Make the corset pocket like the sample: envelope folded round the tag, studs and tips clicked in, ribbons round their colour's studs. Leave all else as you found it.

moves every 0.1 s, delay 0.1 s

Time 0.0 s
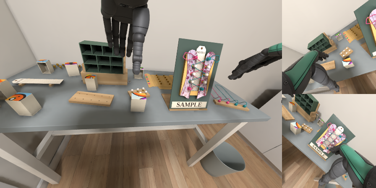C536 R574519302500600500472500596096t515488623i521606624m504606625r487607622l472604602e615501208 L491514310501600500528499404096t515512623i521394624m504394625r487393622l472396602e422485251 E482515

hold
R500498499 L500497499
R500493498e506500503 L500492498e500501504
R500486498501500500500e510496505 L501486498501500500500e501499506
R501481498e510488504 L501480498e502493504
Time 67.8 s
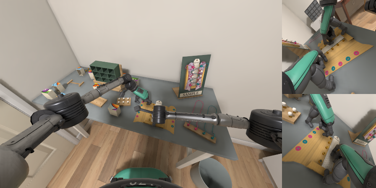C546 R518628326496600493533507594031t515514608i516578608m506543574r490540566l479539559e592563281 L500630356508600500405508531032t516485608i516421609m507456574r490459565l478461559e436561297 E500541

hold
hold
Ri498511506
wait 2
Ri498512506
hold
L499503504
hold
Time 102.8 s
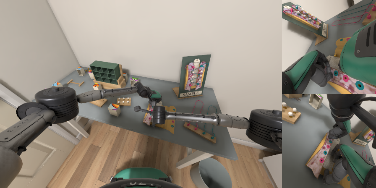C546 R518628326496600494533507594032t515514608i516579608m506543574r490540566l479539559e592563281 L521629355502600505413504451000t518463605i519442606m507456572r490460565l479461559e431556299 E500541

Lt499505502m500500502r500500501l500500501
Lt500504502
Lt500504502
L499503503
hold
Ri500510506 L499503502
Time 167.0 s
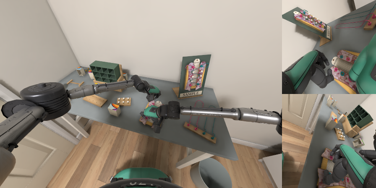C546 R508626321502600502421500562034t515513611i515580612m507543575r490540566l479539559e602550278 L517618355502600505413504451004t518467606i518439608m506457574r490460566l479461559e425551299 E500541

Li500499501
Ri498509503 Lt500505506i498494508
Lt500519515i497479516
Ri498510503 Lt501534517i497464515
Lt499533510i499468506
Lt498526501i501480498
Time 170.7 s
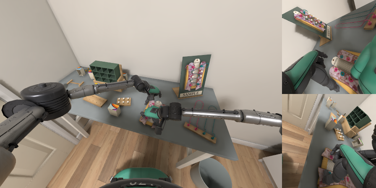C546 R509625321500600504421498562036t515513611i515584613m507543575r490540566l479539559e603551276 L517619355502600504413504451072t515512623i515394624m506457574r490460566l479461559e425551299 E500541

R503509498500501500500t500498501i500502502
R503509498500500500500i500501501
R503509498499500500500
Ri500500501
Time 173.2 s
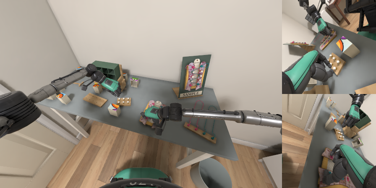C546 R509626320500600504421498562034t515513611i515581612m507543575r490540566l479539559e604551276 L454615363514598517407507536006t515469624i516440625m506457574r490460565l479461559e404552290 E500541

hold
Ri500501500
L501499500
hold
L500500501
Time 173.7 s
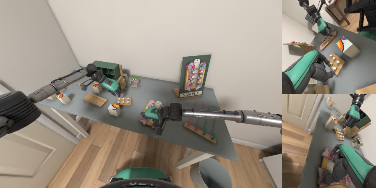C546 R509626320500600504421498562034t515513611i515581612m507543575r490540566l479539559e604551276 L454615363514598517407507536008t515470625i515437626m506456575r490460566l478461560e404552290 E500541

Ri500501501
hold
L504509501
Rt503494502 L508521501
L507524501
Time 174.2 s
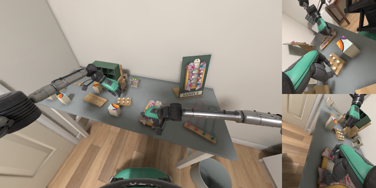C546 R509626320500600504421497562035t515513611i515581612m507543575r490540566l479539559e604551276 L455618363514598517407507536008t515470625i515437626m506456575r490460566l478461560e406554290 E500541

L503519501
L501511500
Ri500501500
L500502500
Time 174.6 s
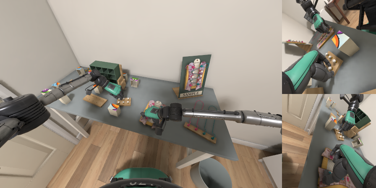C546 R509626320500600504421497562035t515512610i515581612m507543575r490540566l479539559e604551276 L456624363514598517407507536008t515470625i515437626m506456575r490460566l478461560e408556291 E500541

hold
hold
Rt502495502
Lt501499499
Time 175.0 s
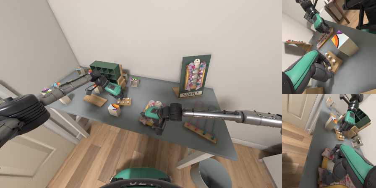C546 R509626320500600504421497562035t515513610i515582612m507543575r490540566l479539559e604551276 L456624363514598517407507536008t515470624i515437626m506456575r490460566l478461560e408556291 E500541

L501500501
Rt502495502i500500501 L501497501
L500495501
L500496501
Rt502496501 Lt500501501
hold
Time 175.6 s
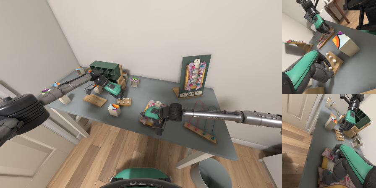C546 R509626320499600504421497562035t515513610i515582612m507543575r490540566l479539559e604551276 L456623363514598517407507536007t515469624i515437626m506456575r490460566l478461560e408556291 E500541

hold
Lt500496500i501504500
Ri499499500 Lt500494500i501506500
Lt500494500
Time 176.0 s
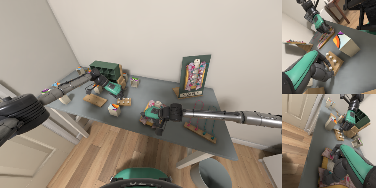C546 R509626320499600504421496562035t515512609i515582612m507543575r490540566l479539559e604551275 L456623363514598517407507536003t515467625i516441626m506456575r490460566l478461560e408556291 E500541

Lt500494500i500504500
R503509498t502496502i500499501 Lt500496498i500505498m500500499
Lt501493497i502510496m500500497r500500498l501499498
Lt501489496i502513495r500500497
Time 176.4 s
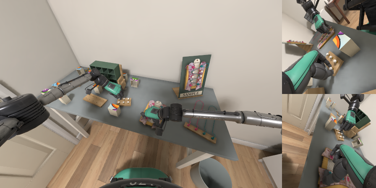C546 R509626320499600504421496562035t515512609i515582611m507543575r490540566l479539559e604551275 L456623363514598517407507536001t515465624i516442625m506456573r490460566l479461559e408556291 E500541

Li502511496m500500497r500500497l501500497
Lm500500497r500500497l500500497
Rt502495502 Lm500500497r500500497
L500497500t502488496m500500497r500500497l500500498
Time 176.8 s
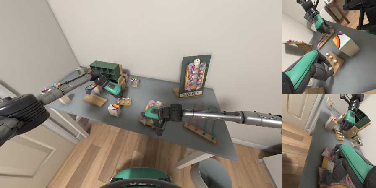C546 R509626320499600505421496562035t515512609i515582611m507543575r490540566l479539559e604551275 L456623363514598517407507536001t515465624i516443625m507456569r490460561l479460555e408556291 E500541

Ri500499502 L500488500m500500497r500500497l501499498
L503478500
L513471497500501500500m500500497r500499497l500499498e492487501
Rt501495501 L526467493
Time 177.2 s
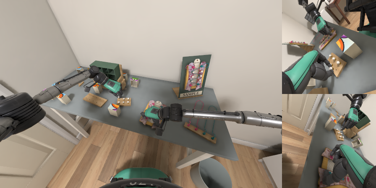C546 R509626320499600505421496562035t515512609i515581612m507543575r490540566l479539559e604551275 L459615362514597517407507537000t515465624i516443625m507456566r490460558l479459553e405553290 E500541

L540466488499502500500m500500497l500499498
L550468485499503500500
Rt501494501 L555470484500503500500m500499498r500499499l500499499e510490509
Ri500500501 L556474483500503500500e514490511
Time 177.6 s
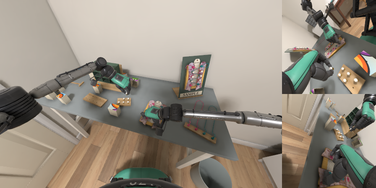C546 R509626320498600505421496562036t515511609i515581612m507543575r490540566l479539559e604551275 L478601356514598516409507540000t515465624i516443625m507456563r490459557l478458551e406548293 E500541

L559480483500504500500e521493513
L560487482500505500500r499498499e526497513
Rt501495501 L561493482500505499500e531499513
Rt501494501 L561499481500506499500e535501512
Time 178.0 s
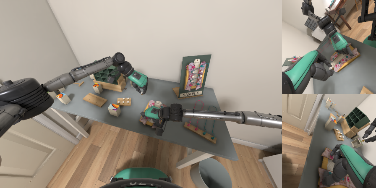C546 R509626320499600505421496562037t515510609i515581612m507543575r490540566l479539559e604551275 L504594348515598515411507546001t515465624i516443625m507455563r490457556l478458551e417546298 E500541

Ri500501501 L558509482500506500500e539505510
L551521484500506500500e538510506
Rt502493501i501501501 L536537489500505500500e532516500
L521548493500504499500e525521497
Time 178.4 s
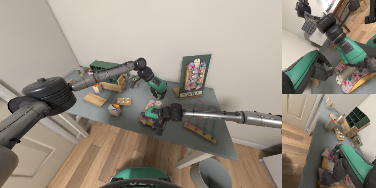C546 R509626320499600505421496562037t515510609i515581612m507543575r490540566l479539559e604551275 L525603341516598514416507553001t515465624i516443625m507455563r490457556l478458551e433550301 E500541

Rt501493501 L510550497500503499500
L504544498500502500500
L501524500501501500500
hold
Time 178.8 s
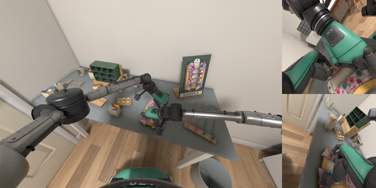C546 R509626320499600504422497562040t515507609i515582612m507543575r490540566l479539559e604551275 L527620340517598513418507556001t515465624i516443625m507455563r490457556l478458551e439558298 E500541

R503509498
hold
L501500501
Ri500500502
L500502500
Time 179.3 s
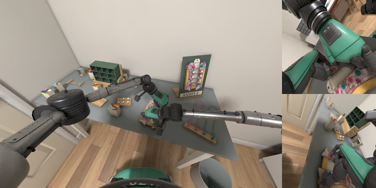C546 R509626320499600504422497562040t515507609i515582612m507543575r490540566l479539559e604551275 L528620340517598514418507556001t515465624i516443625m507455563r490457556l478458551e439558298 E500541

Rt500495502 L498503500
L499504501
Ri500500501 L502504501
L503504501
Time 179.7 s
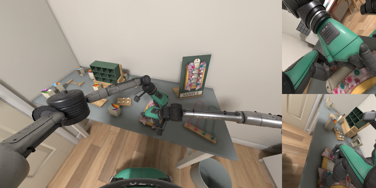C546 R509626320499600505422496562040t515507609i515581612m507543575r490540566l479539559e604551275 L527621340517598514418507556001t515465624i516443625m507455563r490457556l478458551e440558298 E500541

L502503501
R503509499
L499501501t503489496
Rt500496501 L498502501
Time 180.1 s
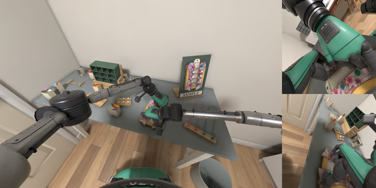C546 R509626320499600504422497562040t515507609i515581612m507543575r490540566l479539559e604551276 L528622340517598514418507556001t515464624i516443625m507455563r490457556l478458551e440559298 E500541

L499503501
L500503501
Ri500501500 L501504500
hold
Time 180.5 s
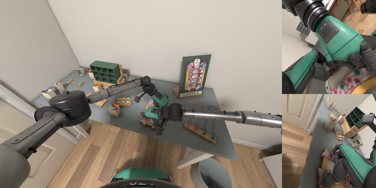C546 R509626320499600504422496562040t515507609i515581612m507543575r490540566l479539559e604551276 L528622340517598514418507556001t516464624i516442625m507455563r490457556l478458551e440559298 E500541

Rt499495502
L500504501
Rt500495502
hold
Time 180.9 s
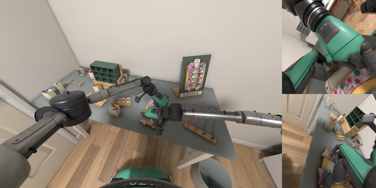C546 R509626320499600504422497562040t514507609i515581612m507543575r490540566l479539559e604551276 L528622340518597514418507556001t516464624i516443625m507455563r490457556l478458551e440559298 E500541

Rt501495502
L500502501
Rt502495502 L499501501
Ri500500501 L499501502
hold
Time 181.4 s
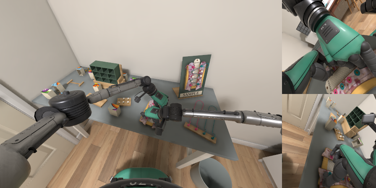C546 R509626320500600504421497562040t515507609i515581612m507543575r490540566l479539559e604551276 L528622340517598514418507556001t516464624i516442625m507455563r490457556l478458551e440559298 E500541

Rt502495502
L501502501
hold
L501502500
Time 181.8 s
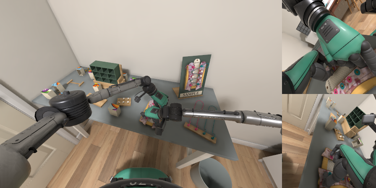C546 R509626320499600504421497562040t515507609i515581612m507543575r490540566l479539559e604551276 L528622340517598514418507556001t516464624i516442625m507455563r490457556l478458551e440559298 E500541

L500502499
L499502499
L499502501
Ri500501501 L500503502t501490497
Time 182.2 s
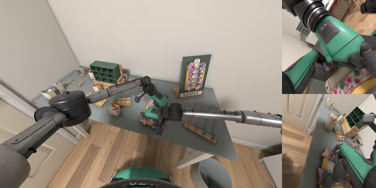C546 R509626320499600504421497562040t515507609i515581612m507543575r490540566l479539559e604551276 L527622340517598514418507556001t516464624i516442625m507455563r490457556l478458551e440559298 E500541

L501504501
L501504500
hold
hold
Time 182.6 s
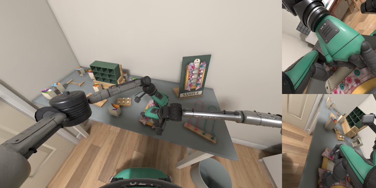C546 R509626320499600504421497562040t515507609i515581612m507543575r490540566l479539559e604551276 L528622340517597514418507556001t515464624i516443625m507455563r490457556l478458551e440559298 E500541

L500501500
L500499500
L501496501
L501494501
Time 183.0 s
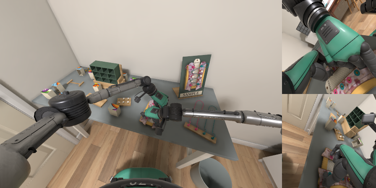C546 R509626320499600504421497562040t515507609i515581612m507543575r490540566l479539559e604551276 L528621340517598514418507556001t515465624i516443625m507455563r490457556l478458551e440559298 E500541

hold
Ri500501501
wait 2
L500502500
L500503500
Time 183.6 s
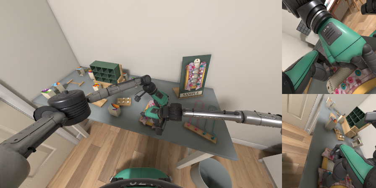C546 R509626320499600504421497562040t515507609i515581612m507543575r490540566l479539559e604551276 L528621340517598514418507556001t515465624i516443625m507455563r490457556l478458551e440558298 E500541

L500504501
L501503501
L501502501
L500502501
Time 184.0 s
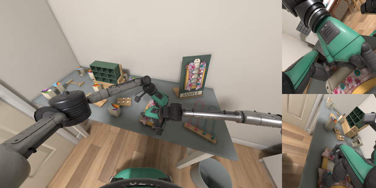C546 R509626320499600504421497562040t515507609i515581612m507543575r490540566l479539559e604551276 L528622340517598514418507556001t515465624i516443625m507455563r490457556l478458551e440559298 E500541

hold
hold
hold
Ri499502501
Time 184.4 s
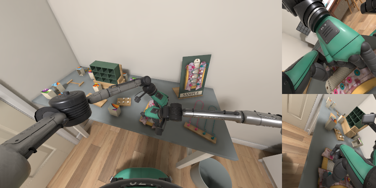C546 R509626320499600504421497562040t515507609i515581612m507543575r490540566l479539559e604551276 L528622340517598514418507556001t515465624i516443625m507455563r490457556l478458551e440559298 E500541

R503508499
R502507499499500499500
R502507499498500498500
Rt502495501
hold
Ri500502501
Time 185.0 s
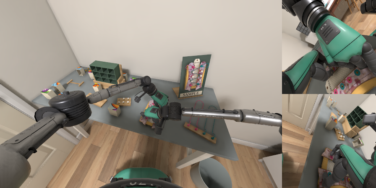C546 R509626320501600503421499561043t516504610i515581612m507543575r490540566l479539559e603551276 L528622340517598514418507556001t515465624i516443625m507455563r490457556l478458551e440559298 E500541

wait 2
R502508500498501499500
R502508500498501498500
R502508500498500498500
R502507499498500498500
